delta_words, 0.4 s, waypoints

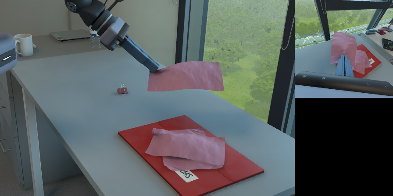R 28 359 1019, 76 64 -7, -10 2 -99, 2. Camera 556, 1 41 91, 100 -3 0

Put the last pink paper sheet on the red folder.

R right 28 down 11 near 88 cw 10 open 4
